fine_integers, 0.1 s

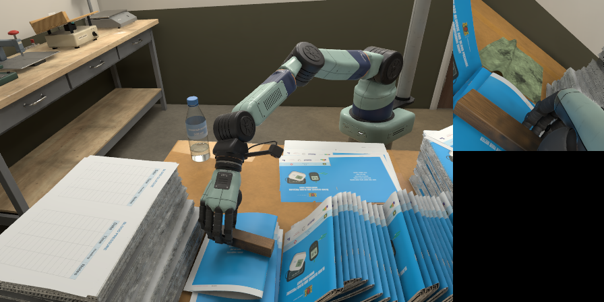R 839 261 58, 15 14 -98, 73 66 20, 25, tips 15 26 124, 21 66 126, 4 65 125, -13 64 122, -28 62 109. Camera 1079 721 592, -41 -74 -53, -85 53 -8
83931,26140,5763,12355,27852,2835,2458,1494,2631,12441,2129,6641,12572,371,6537,12528,-1268,6435,12161,-2774,6231,10902

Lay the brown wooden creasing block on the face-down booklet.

84023,26276,5665,12297,27813,2893,975,1448,5236,11542,2022,5130,12137,406,5856,12304,-1180,6031,12032,-2699,6137,10885
